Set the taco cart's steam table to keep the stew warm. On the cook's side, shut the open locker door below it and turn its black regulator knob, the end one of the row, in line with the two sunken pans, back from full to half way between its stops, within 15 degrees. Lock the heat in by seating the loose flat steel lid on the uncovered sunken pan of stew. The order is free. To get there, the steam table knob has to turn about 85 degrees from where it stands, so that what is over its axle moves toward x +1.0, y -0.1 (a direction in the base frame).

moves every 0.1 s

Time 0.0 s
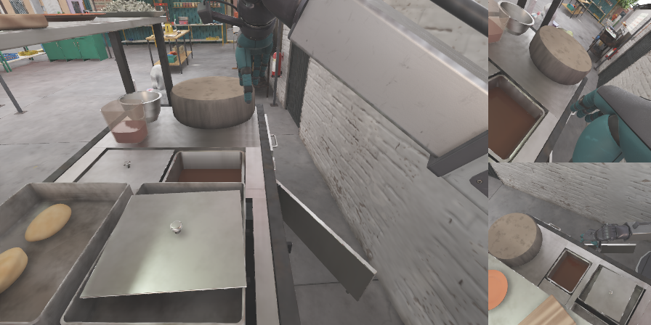C535 R503537384500600501494499600093t515490622i521603619m504605623r487605619l472601598e526499342

R501500501
R497505494500497500500t500504500i500497501m500496500r500496500l500498501
R491513484500493500500t500507500i500494502m500493500r500493500l500495503
R484520474500489500500t500510500i500491503m500490500r500490500l500493504
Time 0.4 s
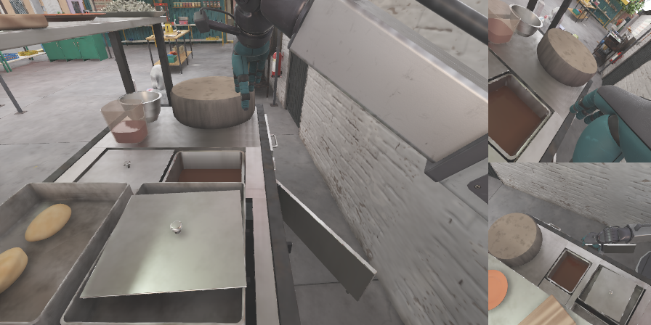C535 R500541379500600501487499599088t515496622i521599620m504600623r488600620l472598600e525502339

R480525467499485500500t500510500i500490503m500489500r500490500l500493503
R479528464499484500500t500511500i500490502m500489500r500490500l501493503
R478529463499484501500t500511500i500490501m500489500r500490500l501493503
R477529463499484501500t500509500i500489501m500490500r500489500l500494502
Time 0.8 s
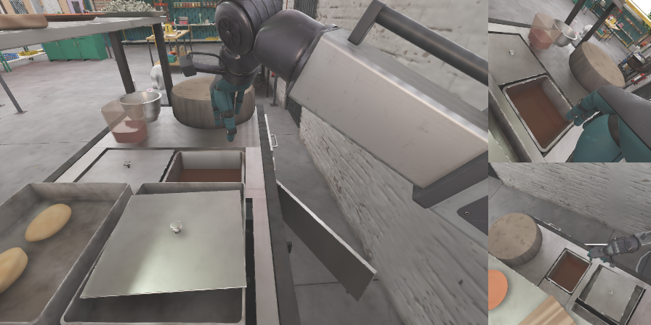C535 R490554362501600501464500593061t515509622i521586623m504586623r488586620l472589604e523512327

R477528464500483501500t500507500i500495500r500490500l500493502
R477529464499483501500t500506500i500496500m500495500r500496500l500492502
R478528463499484500500t500505500i500498500m500496500r500497500
R478528463499484500500t500499500i500496500l500499500
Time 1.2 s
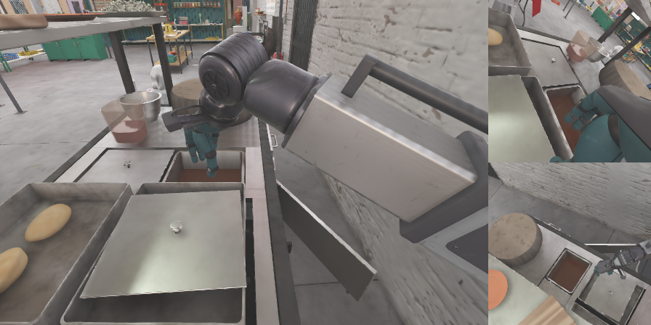C535 R479566346501600501442500581048t515516622i521580623m504579623r488579620l472580607e520524315

R478528464499485501500t500500499l500499500
R479526467499488501500i500502500
R481524470499491501500t500505500i500499500m500498500
R485520476t500500501i500499500m500499500
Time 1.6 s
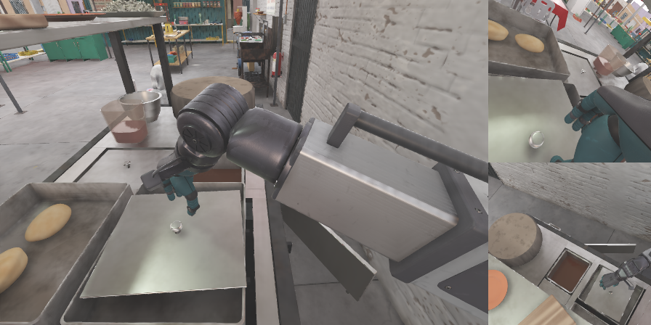C535 R470578331500600500429500571045t515518622i521579623m504577623r488578620l472580606e515533306

R489516482499498500500t500499500i500501500
R493509489t500506499i500497500m500499500
R498504496t500501500i500499500m500501500
hold
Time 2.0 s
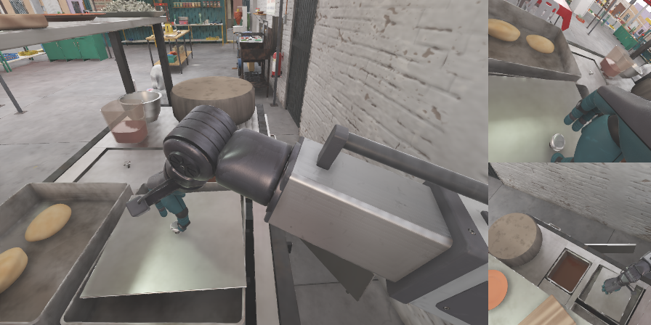C535 R467582327500600500428500570042t515519622i521577623m504577623r488578620l472580606e513537301

hold
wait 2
R501499502
R502498503
hold
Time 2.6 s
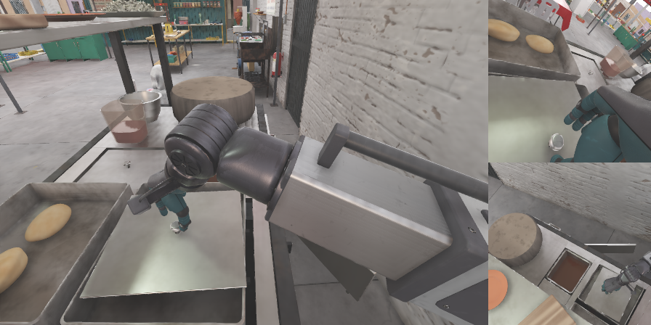C535 R467581327500600500428501570044t515518622i521577623m504578623r488578620l472580606e513537302

hold
R501501501i500498500m500499500r500499500l500495501
R500505501t500504500i500495500m500496500r500496500
R500509501501500501500t500505500m500495500r500494500
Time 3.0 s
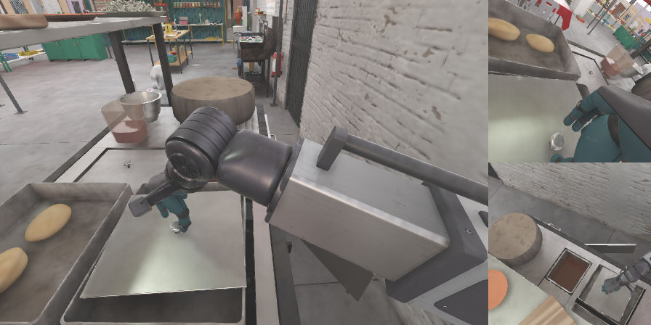C535 R467583327500600500428500570040t515520622i521574623m504575623r488576620l472575607e513538302

R500512501t500503500m500499500
R501513500t501510498i500494499m500497499
R501512501t500500499i500499500m500499500
R501510501t500499500i500501500m500498500
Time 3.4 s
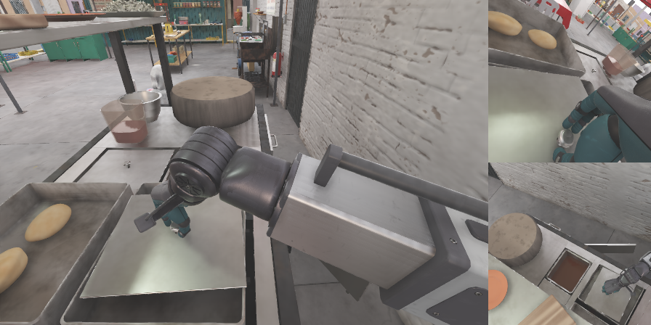C535 R467589327500600501428499570031t515525621i521570623m504573623r488572620l472575607e513543301

R501505501
hold
hold
Rt501513500i500494500m500494501
hold
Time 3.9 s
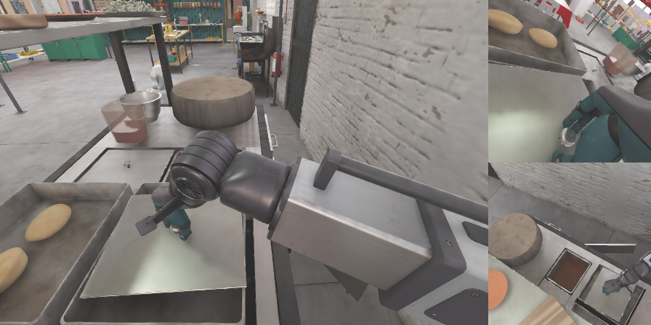C535 R467589327500600501428499570030t515526622i521571623m504570623r488572620l472575607e513544301

Ri500494500m500494501
Ri500495499m500493499
Rt501506500i500494499m500493499
Rt501509498m500493498
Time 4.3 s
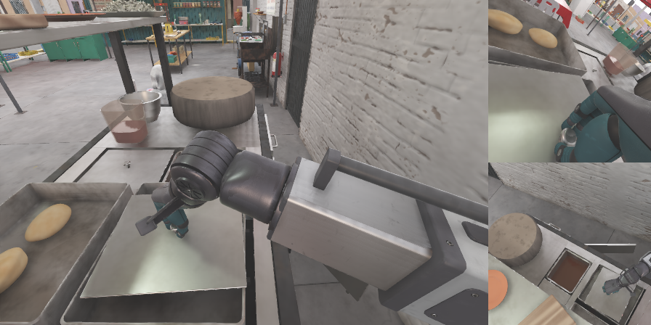C535 R467590327500600501428499570015t516534623i521565623m504562624r488572620l472575607e513544301

Rt501512497m500492499
Rt501514495m500492498
Rt500513495m500491497
Rt499511495m501489495
hold
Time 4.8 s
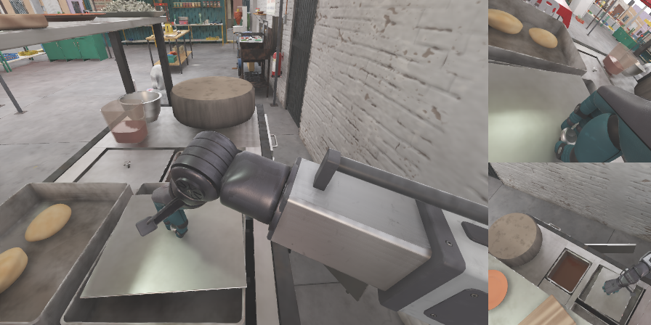C535 R467590327500600501428499570012t517535622i521565623m503560624r488572620l472575607e513544301

hold
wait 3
R501498501
hold
hold
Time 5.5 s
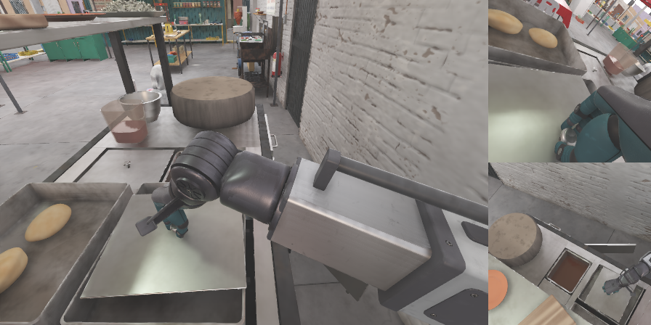C535 R467590327500600501428499570012t517535622i521564623m504560624r488572620l472575607e513544301

R501492502
R501486503
R502482508
R502479516
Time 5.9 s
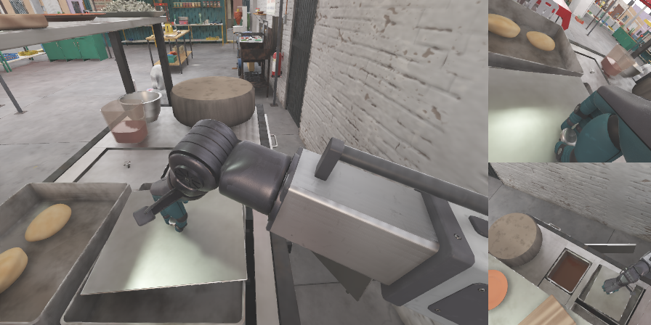C535 R467585328499600501428499570012t517535622i521564623m504559623r488572620l472575607e513540302

R501481528
R501485538500501500500
R501491546
R501495552500502500500
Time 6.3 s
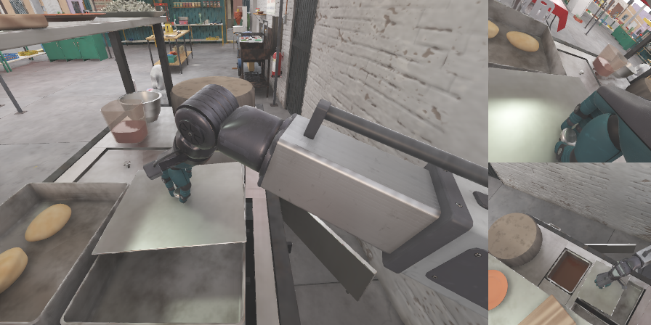C535 R467579344500600500429500570012t517535622i521564623m504559623r488572620l472575607e512535316

R502497555
R502498556500502500500
R502499556
R502499556501502500500
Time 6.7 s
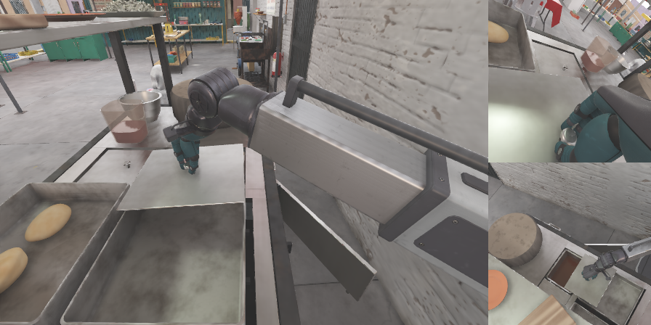C535 R468579368500600499431501572012t517535622i521564623m504559623r488572620l472575607e510534337

R502498556
R502498556500502501500
R501499555500502501500
R501501553
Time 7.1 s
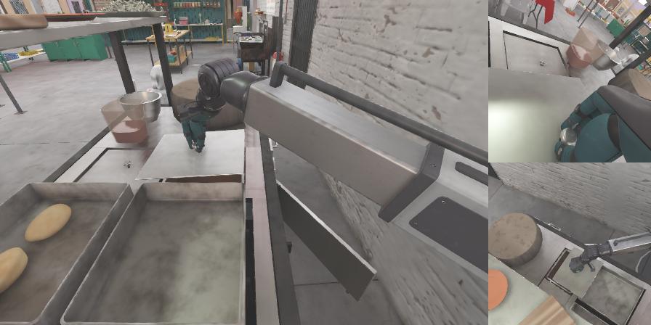C535 R468579392500600499433501574012t517535622i521564623m504559623r488572620l472575607e508534358

R502507549501501500500
R502513542
R501520531
R501527520
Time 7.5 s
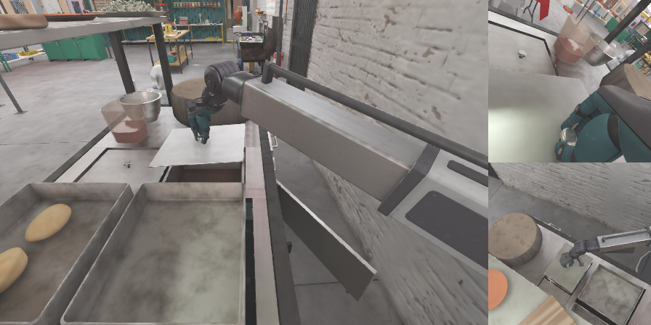C535 R468585410501600499433501575012t517535622i521564623m504559623r488572620l472575607e507539375

R501530510
R501530504500501500500
R501526502
R502521502
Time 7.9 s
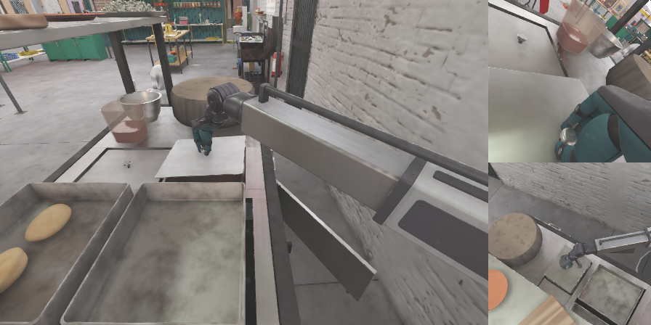C535 R468599413501600499434501575012t517535622i521564623m504559623r488572620l472575607e507551377

R501511501
hold
hold
hold
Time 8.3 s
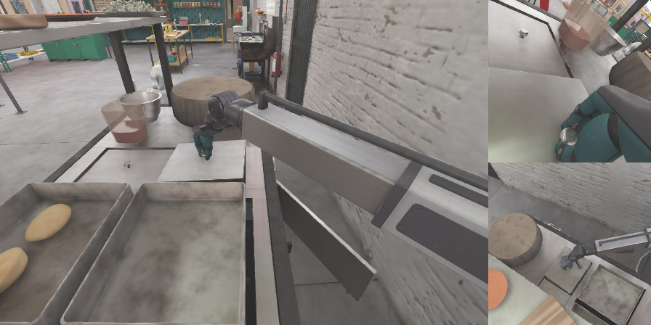C535 R468602414501600500434501575012t517535622i521564623m504559623r488572620l472575607e507554378

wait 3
R501499500
hold
hold
R501498500
R501498500500500501500
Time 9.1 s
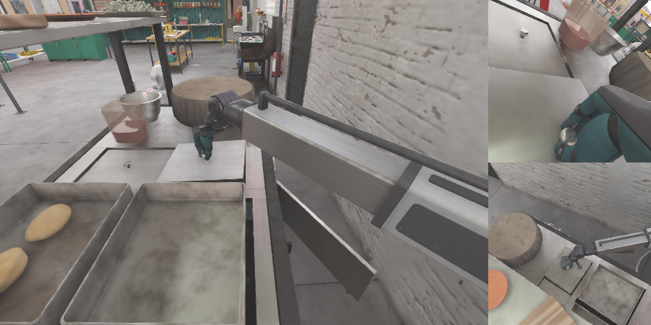C535 R468602413501600500434501575012t517535622i521564623m504559623r488572620l472575607e507554377

R501501500500499502500
R502504501500499503500
R502506502500499504500
R502507501499498504500
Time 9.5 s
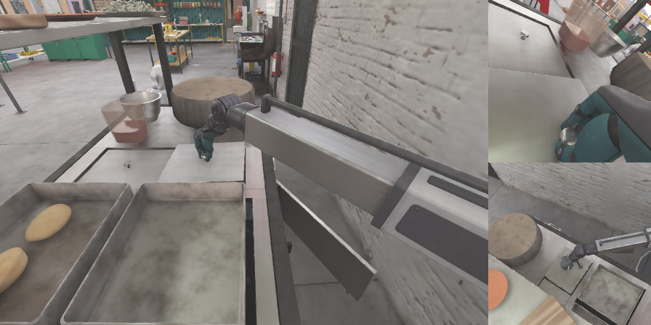C535 R468604414496600500433498574012t517535622i521564623m504559623r488572620l472575607e509556378

R502508501500498503500
R502508501500499502500
R501508501
R501507500
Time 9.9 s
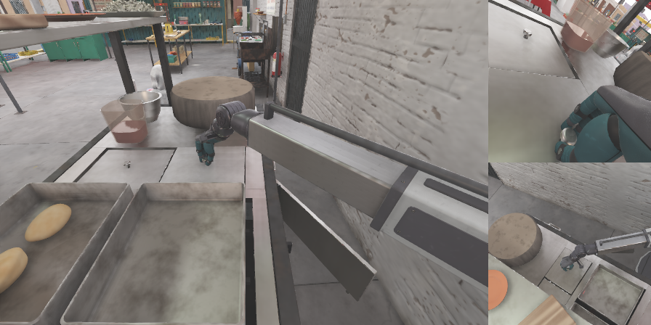C535 R468608414493600499432496573012t517535622i521564623m504559623r488572620l472575607e511561378

R501506500
R501505500
hold
hold
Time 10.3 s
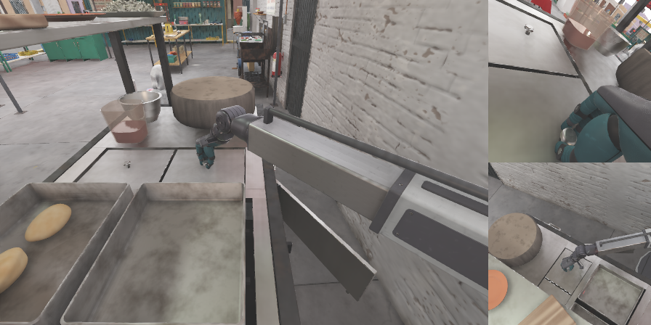C535 R468611414493600499432496573012t517535622i521564623m504559623r488572620l472575607e511563378

hold
R501499501t499501500i500498500m500500499
Rt501500500i500499500m500501500
R501498500t500500499i500501500r500501500l500501500
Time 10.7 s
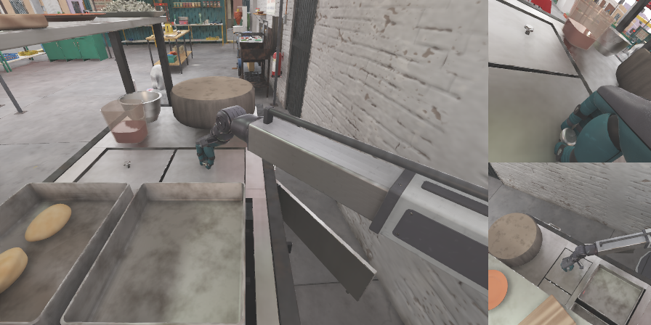C535 R468611414493600499432496573014t517533623i522565623m504560623r488572620l472575607e511563378

R501497500t500500499
R501497500i500501500m500500499r500502500l500502500
R501497501t499500500i500502500m500501500r500502500l500502500
R501497501t500497500i500507500m500504499r500505500l500505499
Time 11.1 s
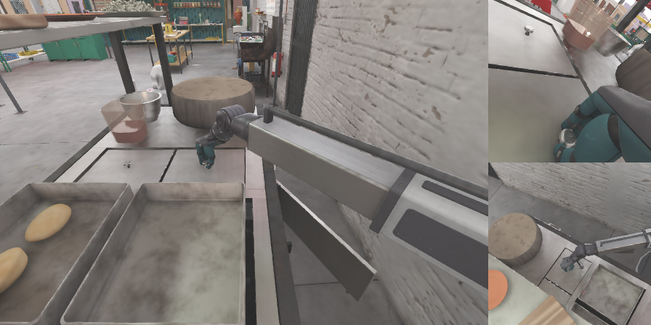C535 R468610414493600499432496573018t517531622i522566623m504562624r488574620l472577607e511562378

Rt499492500i500511500m501508499r500507500l500506499
Rt499487499i500510500m501515499r500509500l500507498
Rt499490500m500511500r500507500
Rt499495500r500503500l500501500
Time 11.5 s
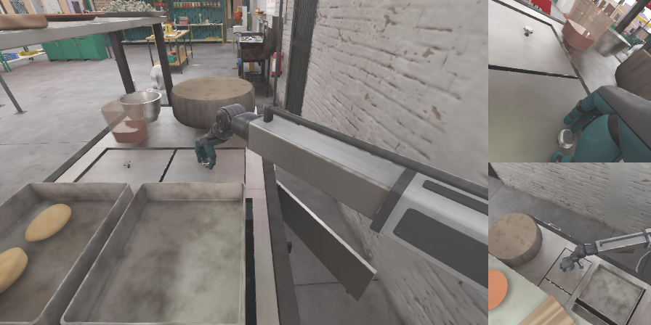C535 R468610414493600499432496573042t515520622i522578623m504576623r488584620l472585606e511562378

Ri499500499m500501500r500500499
Ri499498500m500499500r500498500l501498501
R501499500r500497500l501498501
R502494500i500499500r500497500l500497501
R503486501r500497500l500497501
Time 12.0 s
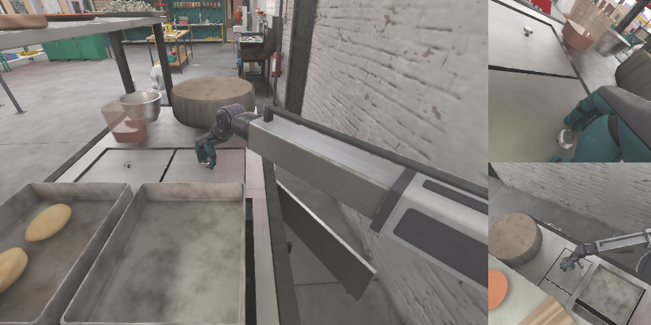C535 R468609414493600499432496573042t515518622i521576623m504576623r488581620l472582606e511561378

R509480501
R518476501r500497500l500498500
R529478501499500501500r500497500
R541484501497501503500l500499500
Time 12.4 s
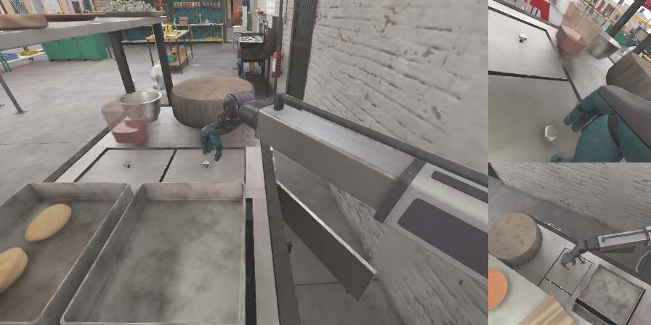C535 R476600414493600499432496573042t515519622i521576623m504576623r488578620l472579607e518554378

R550490500495502504500
R554496497493502506500
R556500496492502507500
R557501496492503507500
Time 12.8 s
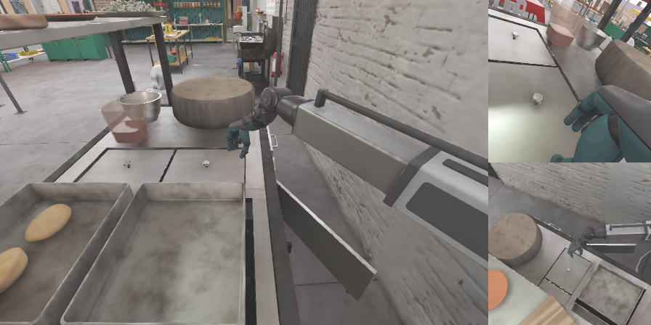C535 R498597412484598490434496575042t515519622i521576623m504576623r488577620l472578607e542553378

R556501496491503507500
R557502496491503507500
R556505496492503507500
R555508495492503508500
